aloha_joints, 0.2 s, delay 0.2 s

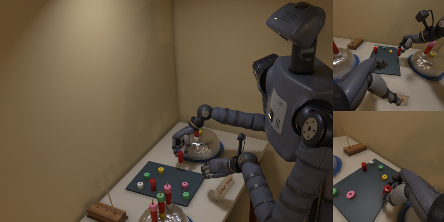R joints -19 17 25 114 42 -63 9, 410 -363 901, 13 38 -92, 95 -32 0, 8, tips 15 30 125, 16 62 126, 7 43 70, -10 40 61, -21 40 56. L joints 22 11 -87 111 -11 -58 100, 271 -197 926, -15 -65 -75, -98 22 0, 96, tips 15 12 123, 21 -106 124, 4 -106 125, -13 -107 122, -28 -104 102. Torso joints 827. Camera 559 1065 1907, -6 -88 -48, -99 11 -7
[0.392, 0.200, -1.514, 1.939, -0.193, -1.015, 1.747, 1.00, 0.015, 0.012, 0.123, 0.021, -0.106, 0.124, 0.004, -0.106, 0.125, -0.013, -0.107, 0.122, -0.028, -0.104, 0.102, -0.328, 0.298, 0.440, 1.993, 0.729, -1.099, 0.163, 0.08, 0.015, 0.030, 0.125, 0.016, 0.062, 0.126, 0.007, 0.043, 0.070, -0.010, 0.040, 0.061, -0.021, 0.040, 0.056, 0.827]

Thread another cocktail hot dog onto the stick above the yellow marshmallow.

[0.392, 0.201, -1.513, 1.941, -0.192, -1.016, 1.747, 1.00, 0.015, 0.012, 0.123, 0.021, -0.106, 0.124, 0.004, -0.106, 0.125, -0.013, -0.107, 0.122, -0.028, -0.104, 0.102, -0.357, 0.465, 0.634, 2.068, 0.967, -1.274, 0.168, 0.00, 0.015, 0.035, 0.124, 0.016, 0.057, 0.125, 0.007, 0.043, 0.070, -0.010, 0.040, 0.062, -0.020, 0.040, 0.056, 0.827]
